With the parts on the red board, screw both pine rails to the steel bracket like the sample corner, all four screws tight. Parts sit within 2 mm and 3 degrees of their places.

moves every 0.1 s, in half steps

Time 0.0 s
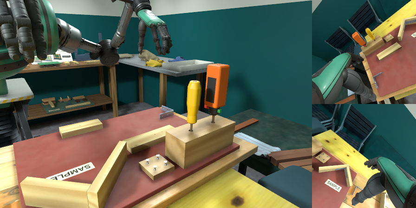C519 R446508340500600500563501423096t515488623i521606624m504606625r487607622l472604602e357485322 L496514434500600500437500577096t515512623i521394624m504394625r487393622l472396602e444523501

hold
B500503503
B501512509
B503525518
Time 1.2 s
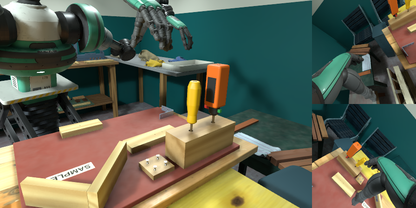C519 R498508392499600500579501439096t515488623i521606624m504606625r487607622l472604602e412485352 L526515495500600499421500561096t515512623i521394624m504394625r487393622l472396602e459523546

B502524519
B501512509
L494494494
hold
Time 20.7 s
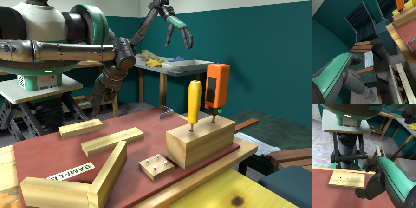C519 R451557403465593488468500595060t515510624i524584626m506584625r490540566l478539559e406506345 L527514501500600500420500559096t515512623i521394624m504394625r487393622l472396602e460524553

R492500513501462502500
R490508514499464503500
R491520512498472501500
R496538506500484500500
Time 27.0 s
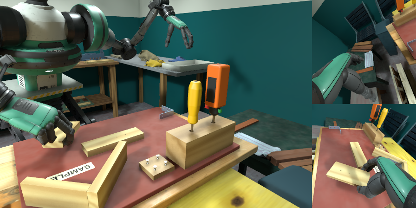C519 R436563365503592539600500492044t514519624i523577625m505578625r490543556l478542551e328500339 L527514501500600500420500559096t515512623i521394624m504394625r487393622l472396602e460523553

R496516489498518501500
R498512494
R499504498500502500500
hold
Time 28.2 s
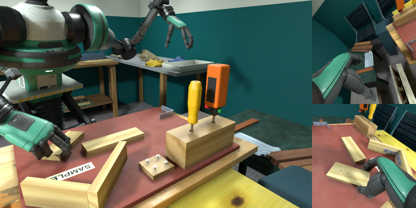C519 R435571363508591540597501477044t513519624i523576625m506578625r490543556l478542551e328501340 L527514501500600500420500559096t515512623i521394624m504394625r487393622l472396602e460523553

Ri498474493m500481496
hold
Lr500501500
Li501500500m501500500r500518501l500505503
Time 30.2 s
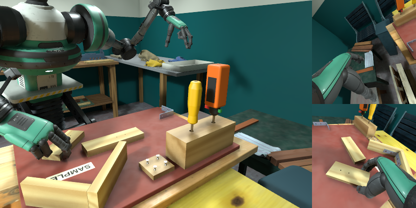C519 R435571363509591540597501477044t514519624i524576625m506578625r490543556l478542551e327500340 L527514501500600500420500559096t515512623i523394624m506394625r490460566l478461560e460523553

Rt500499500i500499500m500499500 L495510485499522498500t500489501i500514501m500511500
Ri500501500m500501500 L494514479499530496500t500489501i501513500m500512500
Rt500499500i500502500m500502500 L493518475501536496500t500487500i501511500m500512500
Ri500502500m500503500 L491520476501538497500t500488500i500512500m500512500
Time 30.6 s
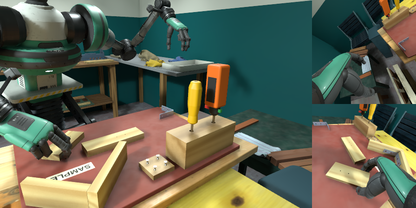C519 R435571363509591540597501477049t514515625i524578626m506579625r490543556l478542551e327500340 L526517497502600500434502575075t515499624i524411625m506408625r490460566l478461560e460525553

Rt500499500i500503500m500503500 L491520476499538498500t500488500i500513500m500512500
Rt500491499i500508500m500509500r500498504l500498503 L492518473499538496500t500488500i500512500m500512500
Rt501493500i500506500m500510500l500499503 L492518473500538494500t500489500i500512500m500512500
Rt501496500i500502500m500509500r500498507l500499503 L491518474500538494500t500490500i500511500m500512500
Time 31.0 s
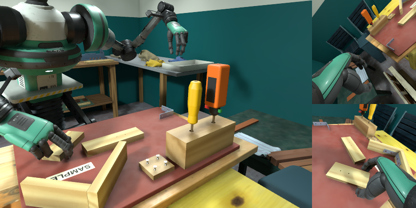C519 R435571363509591540597501477059t514510624i524584626m506585625r490542558l478541552e327500340 L524521492504600499454503589048t515486624i524425625m506421625r490460566l478461560e461525552

Rt501501500m501506500r500500504l501498504 L490520472501536496500t500491500i500505500m500511500
Ri500498500r500500504 L490522472501536496500t500491500i500504500m500505500
Rm501500500r500500502l501499503 L490522472500538494500t500497500m500504500
R500500500499498498500m500496500r500500502 L490520472499538492500t500496500e506492500
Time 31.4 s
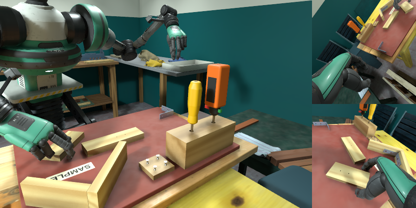C519 R435571363509591540597501477063t515510624i524583626m507592625r490541564l479539557e327500340 L522526485509600498484504599026t515474624i524434625m506433625r490460566l478461560e462525551

R500502500499496496500m500495500r500500502l500500502 L489520470499538492500t500493498i499504499m500505498r500500499l501500499e507488502
R500502500499496496500m499495500 L489522470500536494500t500498500i500501500m500501500r500499500l501500500
R500500500496496495500m500496500r500499501 L490524467500536494500i500499500
R500500500496496495500 L490526467499538492500m500498501
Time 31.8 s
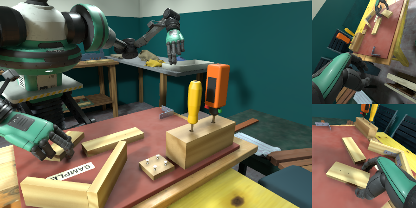C519 R435571363510592539598498480060t515510624i524583626m506586625r490541566l478539559e327500340 L520531478513599495511504599021t515471624i524436625m506436625r490460566l479461560e464522551

R500498500496496495500m500498500 L488526466499538492500
R500498500495496493500m500498500 L487526464499536492500
R500498500495496493500 L488528462499536492500
L485530459497536492500
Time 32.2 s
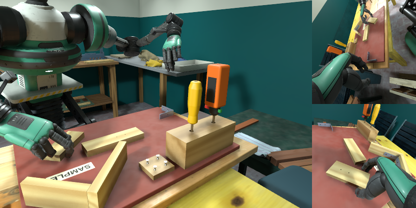C519 R436571363513592536598493483059t515510624i524583626m507584625r490540566l478539559e326500341 L518536470518598490538502592023t515472624i524435625m506434625r490459566l479461560e468519551

L485534457497536491500
L484536450497538491500
L482540445497538491500
L479546435494536489500e538420488
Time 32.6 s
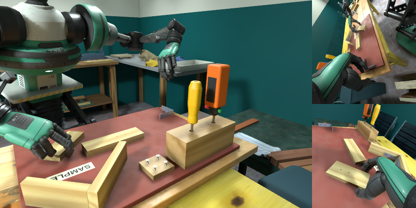C519 R436571363513592536598492483059t515510624i524583626m507583625r490540566l478539559e326500341 L515544459521596484562500578023t515472624i524435625m506434625r490459566l479461560e474511549

L477554430490534491500e546378475
L478564432488528491500e550360455
L482568436488520491500e549392440
L487566458492512494500e536450451
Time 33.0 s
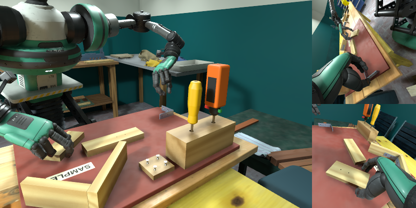C519 R435571363513592536598492483058t515510624i524583626m507583625r490540566l478539559e326500341 L511557444523594473577499563023t515472624i524435625m506434625r490459566l479461560e484485540

L493556481
L501532496
hold
hold
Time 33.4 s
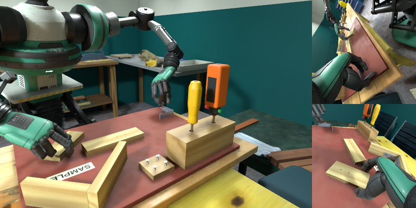C519 R436571363513592536598492483059t515510624i524583626m507583625r490540566l478539559e326500341 L510565442523593471579500562023t515472624i524435625m506434625r490459566l479461560e487484536

hold
L499508498499500498500
L503518497
L504522499
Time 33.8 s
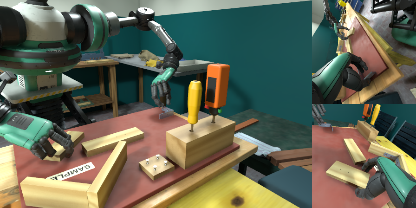C519 R436571363513592536598492483059t515510624i524583626m507583625r490540566l478539559e326500341 L510566441524593470579499562023t515472624i524435625m506434625r490459566l479461560e488484535

L502522499
L500520500497500499500
L500518500
L500510500
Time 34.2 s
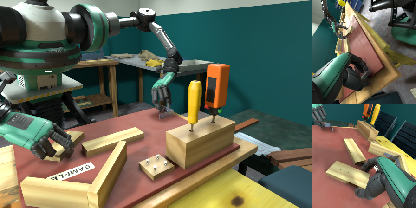C519 R435571363514592536598492483059t515510624i524583626m507583625r490540566l478539559e326500341 L510570441524592469579500562022t515472624i523435625m506434625r490459566l479461560e489485534

hold
hold
L503502501t500496500i501500501m500503500
L503498501t500494500i501503501m500505500
Lm500505500
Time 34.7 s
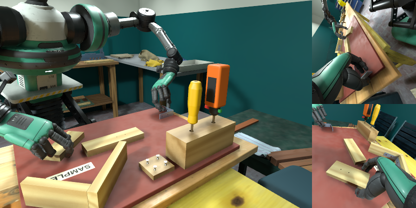C519 R435571363513592536598492483059t515510624i524583626m507583625r490540566l478539559e326500341 L511570441524592469579500562018t515469625i524436626m506437626r490459566l479461560e489485534

L500498500t500495500i500506500m500505500
Lt500495500i500507500m500505500
Lt500495500i500507500m500505500
Lt500495500i500507500m500506500
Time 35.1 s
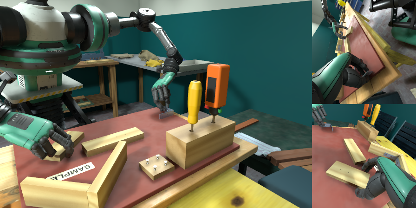C519 R436571363513592536598492483059t515510624i524583626m507583625r490540566l478539559e326500341 L511570441524592470579500562005t515463625i524443626m506443626r490459566l479461560e489485534

Lt500495500i500507500m500506500
Lt500497499i499503499m500501499
L500496500t501492497i498504498m500503498r500500499l500500499
L500476500t501486494i498506497m500505496r500500497l500500497
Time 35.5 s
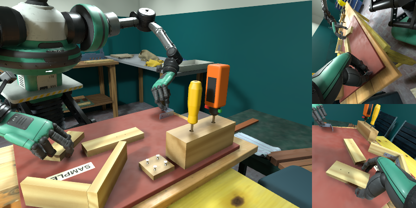C519 R436571363513592536598492483059t515510624i524583626m507583625r490540566l478539559e326500341 L511570441524592470579500562000t515461625i524447626m506446626r490459566l479461560e489485534

L494450496t502482493i498508497m499508496
L478430485t502484494i498508497r500500497l501500497
L459422474i498509497m499509496r500500497e487472507
L447420466i498509496l501499498e490464501
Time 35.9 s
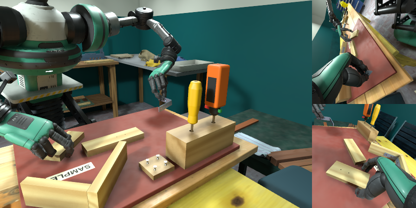C519 R436571363513592536598492483059t515510624i524583626m507583625r490540566l478539559e326500341 L506557438524592469579500562000t515459624i524447626m505446625r490460562l479461556e486482537

L446424462r500500497l500500498
L455438469499500503500
L467456478t502484494r500499497l500500498
L481476488
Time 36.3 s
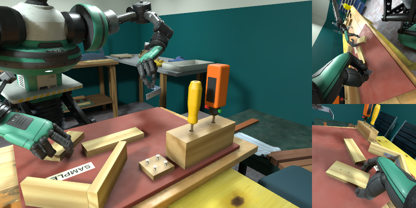C519 R435571363513592536598492483059t515510624i524583626m507583625r490540566l478539559e326500341 L497543431524592469579500562000t515459624i524447625m506446626r490459559l479460554e485476536

L494492496
L500498500r500499498l500499498
hold
L499498503498500501500
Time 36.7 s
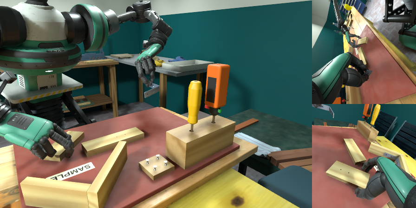C519 R436571363513592536598492483059t515510624i524583626m507583625r490540566l478539559e326500341 L496542431523592469579501562000t515459624i524447625m506446626r490458557l478460552e485475536

L496498508494500508500i498508497m500509495r499499499l500499499
L493498515489498517500
L491498522483496525500
L490496525481494530500
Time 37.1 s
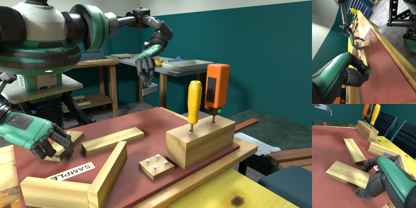C519 R436571363513592536598492483059t515510624i524583626m507583625r490540566l478539559e326500341 L494542433514592463577514562000t515459624i524447625m507446625r490457556l478458551e483485542

L489496527482496532500
L486496526482496532500
L483498523482496534500
L481498519485494535500
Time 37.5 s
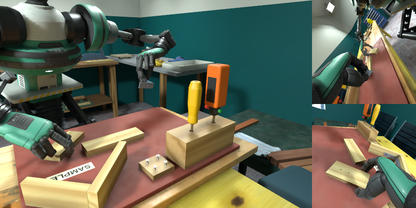C519 R436571363513592536598492483059t515510624i524583626m507583625r490540566l478539559e326500341 L490541439494586450568540561000t515459624i524447625m507447625r490457556l478458551e475510549

L477498508491492535500
L471500496498492537500
L465502479506494536500
L464504466512494534500e522492486
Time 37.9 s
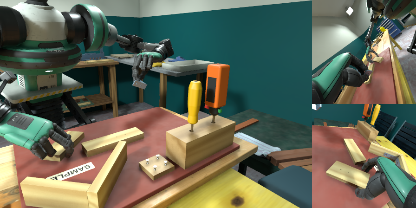C519 R436571363513592536598492483059t515510624i524583626m507583625r490540566l478539559e326500341 L484541438474581447552558563000t515459624i524447625m507447625r490457556l478458551e472516549

L462504454518494532500e527508475
L460504448523494530500e530524466
L461504444525494527500
L461506444525494527500
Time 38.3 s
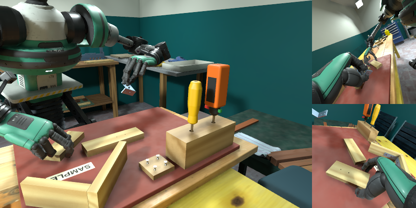C519 R436571363513592536598492483059t515510624i524583626m507583625r490540566l478539559e326500341 L475543428458581459536557574000t515459624i524447625m507447625r490457556l478458551e478520542

L458504443525494527500t503484494
L458504443525494527500
L460504442525494527500
L461506444525494527500
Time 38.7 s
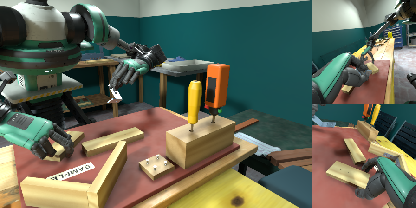C519 R436571363513592536598492483059t515510624i524583626m507583625r490540566l478539559e326500341 L466544416442577472522548585000t516460624i524447626m507447625r490457556l478458551e483530530

L461506444525494527500
L461506444525494527500
L462506446525494527500e516520439
L460508446525494527500e515516440
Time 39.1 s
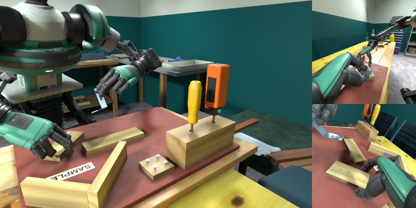C519 R436571363513592536598492483059t515510624i524583626m507583625r490540566l478539559e326500341 L457545404428567483510534593000t516460624i524447626m507447625r490457556l478458551e487536517

L459508445525494527500
L460508446525494527500
L460510446525496527500
L463514450524496525500
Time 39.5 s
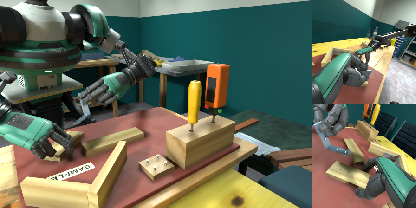C519 R436571363513592536598492483059t515510624i524583626m507583625r490540566l478539559e326500341 L447547393416553492502517598000t516460624i524447626m507447625r490457556l478458551e488540504

L475526466516496515500
L486536484507496508500
L494526496503498503500
hold
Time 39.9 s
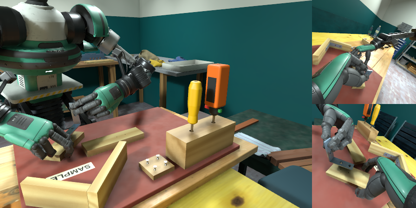C519 R436571363513592536598492483059t515510624i524583626m507583625r490540566l478539559e326500341 L443552388412546495499509600000t516460624i524447626m507447625r490457556l478458551e486543499

L500500500
hold
Lt502486495i498507497m499507496
L500502500499502503500t502490496i498506498m499506497r500499500
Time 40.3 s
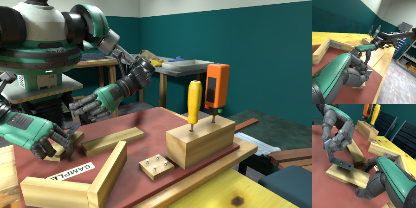C519 R436571363513592536598492483059t515510624i524583626m507583625r490540566l478539559e326500341 L443553388412547495499509600000t516460624i524447626m507447625r490457556l478458551e486543498

L500508500498502505500t502492498i499504499m499504498
L498510501496504506500t502494498i499504499m499503498l500500501
L497510499498504505500t501495499i499504499m500502499r500501501l501500501
L497510499498504505500t501496499i499503499r500501502l501501502
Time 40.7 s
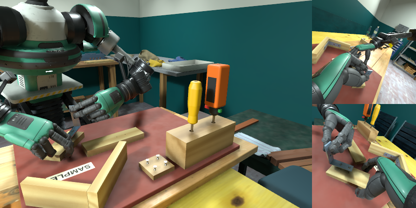C519 R436571363513592536598492483059t515510624i524583626m507583625r490540566l478539559e326500341 L443554388410543496501511599000t516461624i524446626m506447625r490457556l478458551e484545498

L499510498498504505500m500501500r500501503l501501502
L500510500498502505500t501496499r500501503l501501503
L498508501498502505500t500497499i499502499
L498506501r500501502l500501502
